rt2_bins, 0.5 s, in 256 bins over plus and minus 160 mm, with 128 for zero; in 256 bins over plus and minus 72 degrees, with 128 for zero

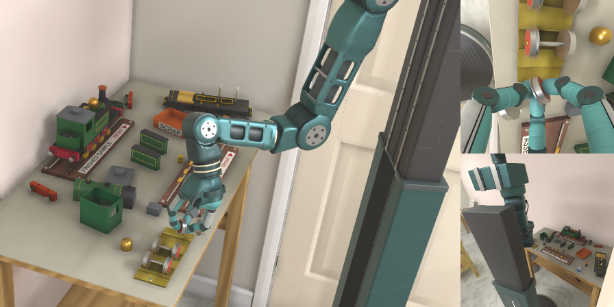R 419 150 62, 26 -12 -96, 68 -68 27, 8, tips 0 -11 152, 13 8 153, -9 5 151. Base. Camera 498 1366 1013, -11 -84 -52, -99 5 12

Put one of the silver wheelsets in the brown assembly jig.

0 89 128 127 101 116 196 255 128 128 128 129 128 129 128 129 128 128 128 128
